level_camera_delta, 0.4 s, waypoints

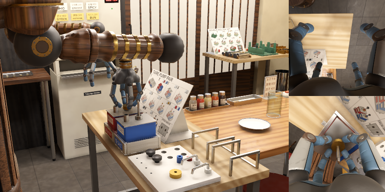R -95 496 1524, 0 100 0, 34 0 -94, 52, tips 0 -36 179, 36 0 179, 0 36 179, -34 -4 178. L -256 445 1820, 1 100 -1, -93 1 36, 176, tips 0 98 179, 97 0 179, 0 -98 179, -98 0 179. Base. Camera 639, -1 29 96, 100 2 0

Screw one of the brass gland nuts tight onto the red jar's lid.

R501502499501500499491t500506500i492500499m500498499r505503500 L500500500500500500501t500500500i500500500m501499500r500501500 B500500500
